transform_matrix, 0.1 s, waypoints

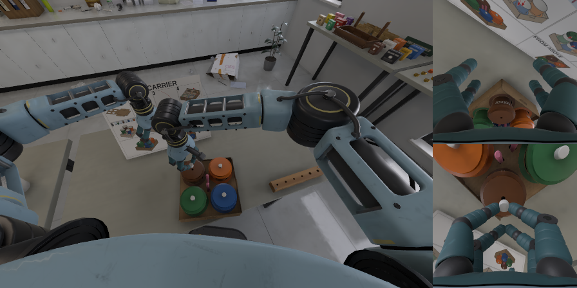R 354 141 155, -1 -1 -100, -89 46 0, 9, tips 19 -13 130, 19 11 131, -19 6 129, -19 -5 128. L 463 280 152, 0 0 -100, 83 -55 0, 79, tips 19 48 131, 19 -47 131, -19 -48 131, -19 48 131. Base. Head 6 56. Camera 124 11 630, 55 5 -83, 10 -100 0
right matrix: -0.459 -0.889 -0.006 0.354 -0.888 0.459 -0.012 0.141 0.014 0.000 -1.000 0.155; gripper: 0.009; thumb: 0.019 -0.013 0.130; index: 0.019 0.011 0.131; middle: -0.019 0.006 0.129; ring: -0.019 -0.005 0.128
left matrix: 0.554 0.833 0.001 0.463 0.833 -0.554 -0.002 0.280 -0.001 0.002 -1.000 0.152; gripper: 0.079; thumb: 0.019 0.048 0.131; index: 0.019 -0.047 0.131; middle: -0.019 -0.048 0.131; ring: -0.019 0.048 0.131
base: 0.000 0.000 0.000
head: 0.100 0.980

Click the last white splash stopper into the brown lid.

right matrix: -0.449 -0.894 0.001 0.355 -0.894 0.449 -0.003 0.144 0.002 -0.002 -1.000 0.152; gripper: 0.000; thumb: 0.019 -0.003 0.126; index: 0.019 -0.006 0.123; middle: -0.019 -0.004 0.124; ring: -0.019 0.006 0.123
left matrix: 0.555 0.832 0.000 0.463 0.832 -0.555 0.001 0.279 0.001 -0.001 -1.000 0.152; index: 0.019 -0.048 0.131; middle: -0.019 -0.049 0.131
head: 0.097 0.979
